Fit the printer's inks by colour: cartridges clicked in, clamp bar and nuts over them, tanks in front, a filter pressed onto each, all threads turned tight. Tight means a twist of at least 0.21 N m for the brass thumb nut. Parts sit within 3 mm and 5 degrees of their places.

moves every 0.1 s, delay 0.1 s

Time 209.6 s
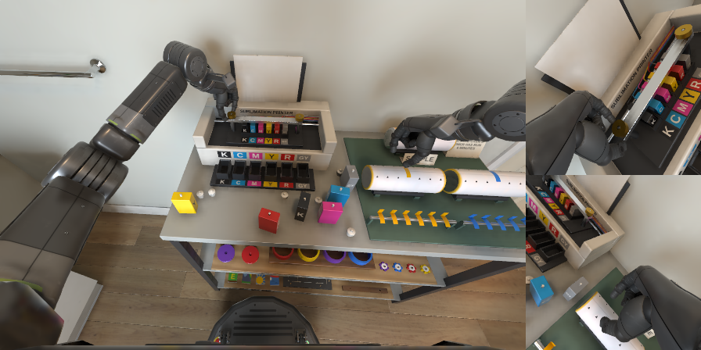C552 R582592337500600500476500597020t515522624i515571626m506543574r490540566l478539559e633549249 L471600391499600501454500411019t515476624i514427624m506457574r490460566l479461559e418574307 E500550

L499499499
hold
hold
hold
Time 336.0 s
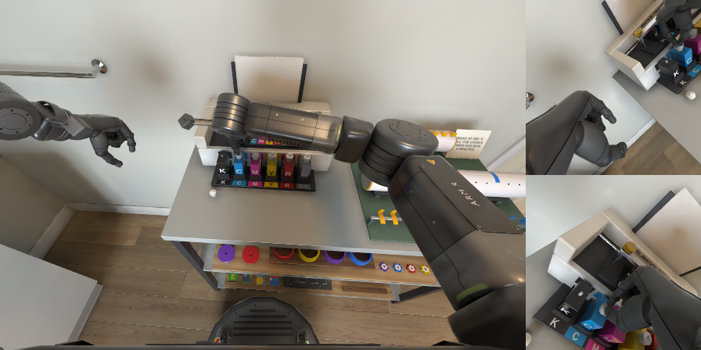C551 R479610361501600500500500600000t515540623i516554624m506544572r490540563l479539557e556565313 L413592339501600500473501404021t515478624i515428626m507456574r490460566l479461559e364565253 E500550

R502513499r500501498
R502515498499500499500m500500498l501501498
R502517499m500500498r500500498
R503518499
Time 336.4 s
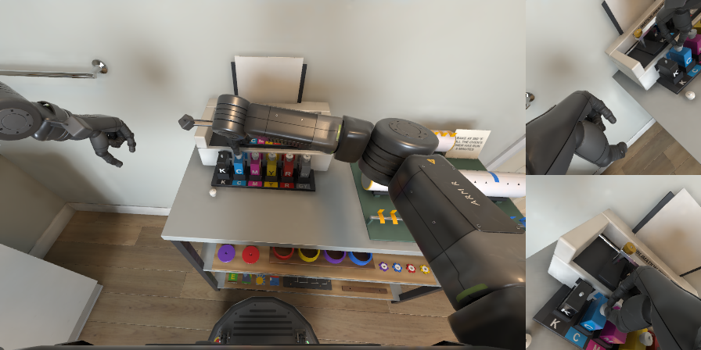C551 R479611362500600501500499600000t515539623i516554624m506544569r490541561l478540555e556565313 L413592339501600501473501404021t515478624i515428626m507456574r490460566l479461559e364565253 E500550

R503521499l500500499
R501501502500500500500
hold
hold
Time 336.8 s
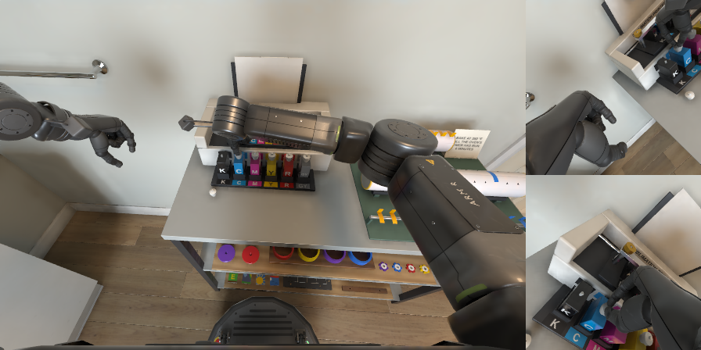C551 R479611362500600502500498600000t515540623i516554624m506544567r490541560l479540554e556565314 L413592339501600501473501404021t515478624i515428626m507456574r490460566l479461559e364565253 E500550

R501502500i500498499
Rt501505499i500499500
hold
hold
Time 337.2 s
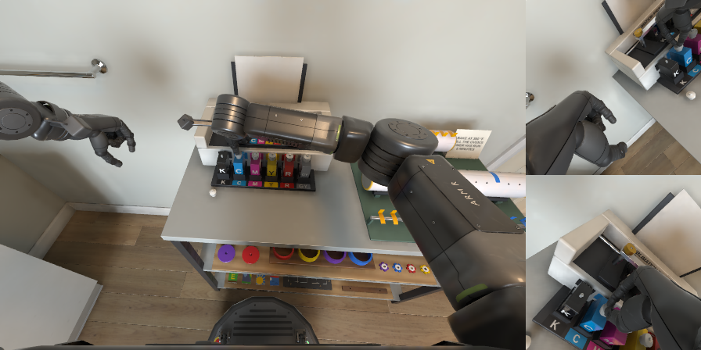C551 R479610361500600502500498600000t515539623i517553624m506544567r490541560l479540554e556565313 L413592339501600500473501404021t515478624i515428626m507456574r490460566l479461559e364565253 E500550

R502498500500499500500t500502499i500499499
R502491500500496500500t500499500
R500488499500491500500i500501500
R496490495500486500500t500495500i499504500m500500501r500500501l500500501
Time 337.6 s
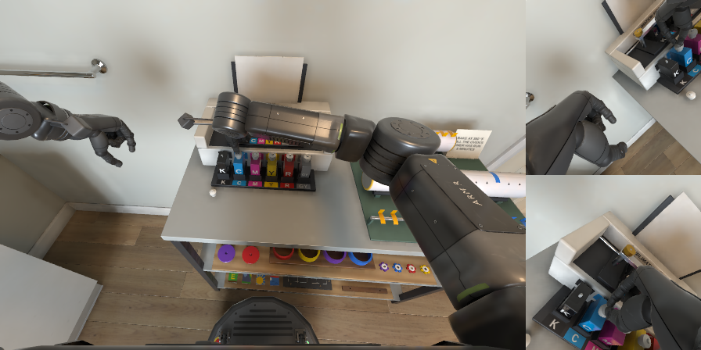C551 R479609361500600502496499600000t515539623i517553624m506544567r490541560l479540554e556564313 L413593339501600500473501404021t515478624i515428626m507456574r490460566l479461559e364565252 E500550

R492496489500483500500t500489500i498512501m500499503r500500502l500500502
R490501486500481500500t501486501i499515502m500500505r500500504
R488505484499480500500m500500505e503501500
R487507484499480500500i499507501m500500502r499500503l500500502
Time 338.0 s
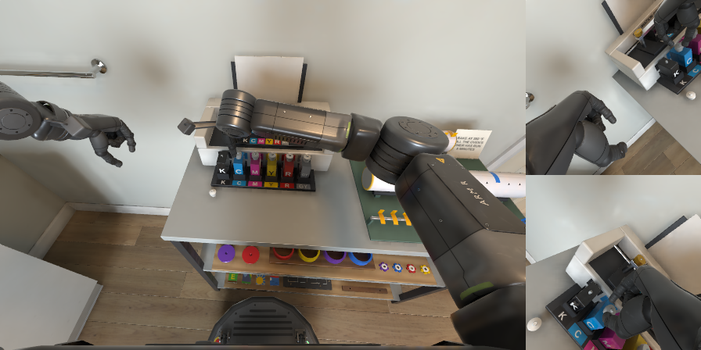C551 R476608358500600501473499596011t515528624i515565625m506543571r490541562l478540556e559564313 L413592339501600500473501404021t515478624i515428626m507456574r490460566l479461559e364565252 E500550

R486507484500480500500t500497500m500500502
R487508484500481500500r500500502
R486508484500481500500i500501500l500500501
R485508482499481500500l500500501
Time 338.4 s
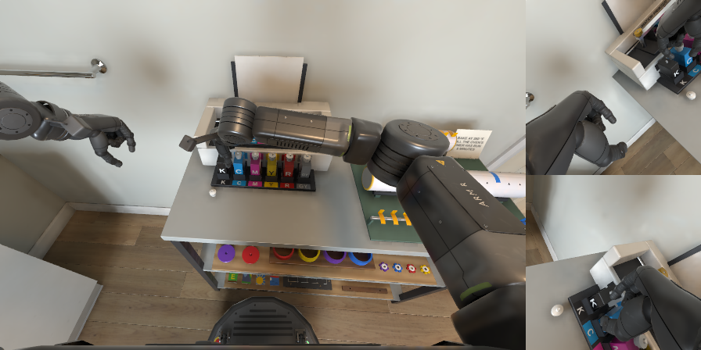C551 R470611352501600501449500586018t515524624i515569626m507543574r490541565l478540557e560565312 L413592339501600500473500404021t515478624i515428626m507456574r490460566l479461559e364565252 E500550

R484508481500480501500r500499501
R484508481500480501500
R485509481500480500500l501499501
R486510483500481500500e493502500
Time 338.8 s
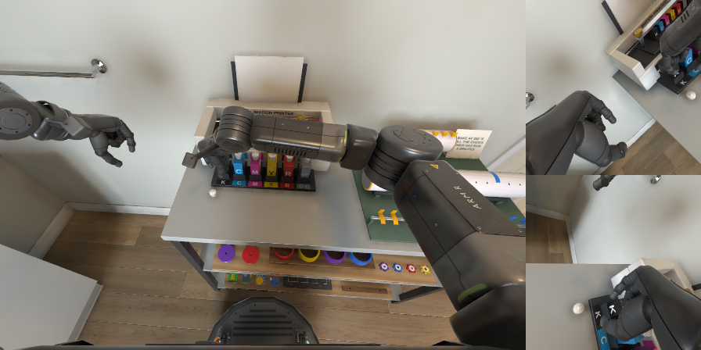C551 R463615345500600501428500569018t515524624i515570626m507543574r490540566l478540558e559568312 L413592339501600500473501404021t515478624i515428626m507456574r490460566l479461559e364565252 E500550

R489514487500481500500
R494517493499482500500
R498518496499484500500
R500515498500488500500
